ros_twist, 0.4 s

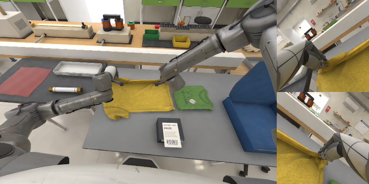R 683 -109 63, 35 3 -94, 93 7 35, 0, tips 18 46 135, 26 57 136, 2 53 135, -11 49 130. L 639 212 85, 36 3 -93, -93 -7 -36, 0, tips 17 -44 134, 25 -57 137, 4 -54 136, -11 -51 131. Base. Head 6 53. Camera 130 8 619, 60 6 -80, 10 -100 0

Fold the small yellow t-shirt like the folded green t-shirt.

right_twist: {linear: {x: -0.032, y: 0.002, z: -0.027}, angular: {x: 0.01, y: -0.21, z: -0.03}}
right_gripper: {position: 0.000}
right_thumb: {thumb_x: 0.000, thumb_y: 0.000, thumb_z: 0.000}
right_index: {index_x: 0.000, index_y: 0.000, index_z: 0.000}
right_middle: {middle_x: 0.000, middle_y: 0.000, middle_z: 0.000}
right_ring: {ring_x: 0.000, ring_y: 0.000, ring_z: 0.000}
left_twist: {linear: {x: -0.052, y: 0.000, z: -0.049}, angular: {x: 0.01, y: -0.19, z: 0.00}}
left_gripper: {position: 0.000}
left_thumb: {thumb_x: 0.000, thumb_y: 0.000, thumb_z: 0.000}
left_index: {index_x: 0.000, index_y: 0.000, index_z: 0.000}
left_middle: {middle_x: 0.000, middle_y: 0.000, middle_z: 0.000}
left_ring: {ring_x: 0.000, ring_y: 0.000, ring_z: 0.000}
cmd_vel: {linear: {x: 0.000, y: 0.000}, angular: {z: 0.001}}
head: {pan: 0.00, tilt: 0.00}
